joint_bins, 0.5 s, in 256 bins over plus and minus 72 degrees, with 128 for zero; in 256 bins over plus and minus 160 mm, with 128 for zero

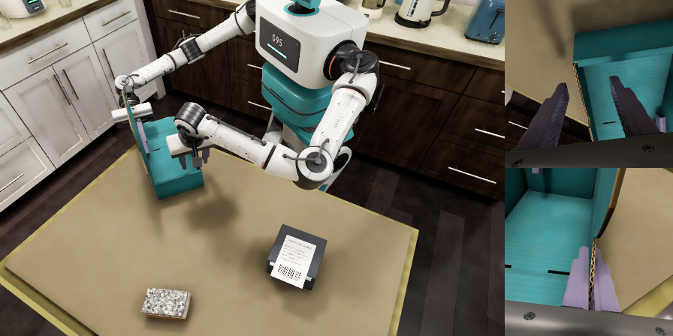R joints 52 32 -49 58 -64 68 -81, 597 -104 887, 13 88 -46, 99 -15 -1, 2. L joints 69 30 -64 90 87 -90 136, 486 65 929, -6 -36 -93, 99 -16 0, 55. Torso joints 363. Base. Camera 675 717 1632, -35 -57 -75, -85 52 0

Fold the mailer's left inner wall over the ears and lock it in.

128 128 128 128 128 128 128 3 120 134 128 130 132 140 120 0 128 128 128 128
